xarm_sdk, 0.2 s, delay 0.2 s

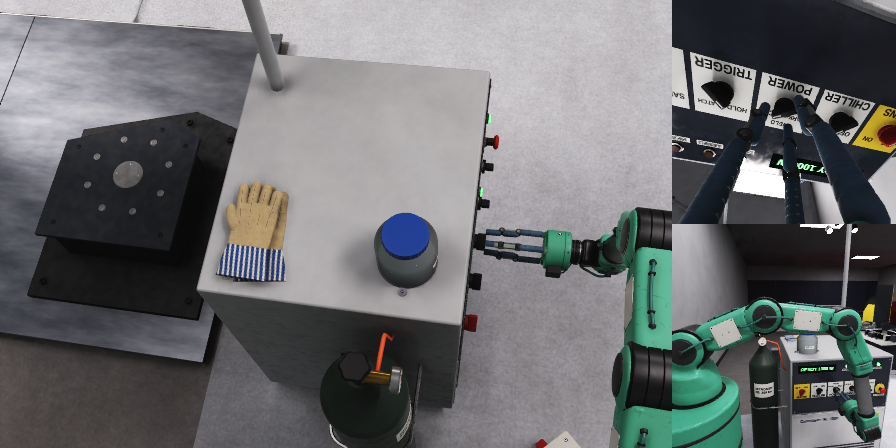R 720 -294 786, 71 71 0, -38 37 -84, 44. Camera 179 316 2698, 39 -15 -91, -57 -81 -11
arm.set_servo_cartesian([720.4, -293.7, 785.5, -90.3, 32.4, -45.0])
arm.set_gripper_position(293)

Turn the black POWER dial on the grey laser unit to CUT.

arm.set_servo_cartesian([658.3, -356.6, 786.2, -90.3, 32.4, -45.1])
arm.set_gripper_position(558)
